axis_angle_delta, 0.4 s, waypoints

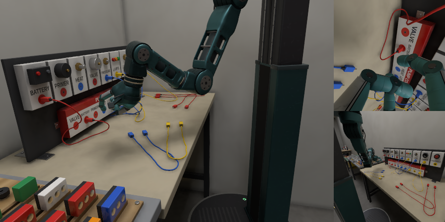R 531 173 133, 64 -45 -62, 35 -55 76, 33, tips 0 27 114, 20 12 152, -21 12 153. Base. Camera 312 963 372, 3 -95 -30, -100 -1 -5

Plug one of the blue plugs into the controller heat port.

position: -5.6 -5.6 -8.1; rotation: -0.08 0.53 -0.85 20.4; gripper: 3.3; thumb: 0.0 0.0 -0.1; index: 0.0 0.0 0.0; middle: 0.0 0.0 0.0
base: 0.0 0.0 0.0
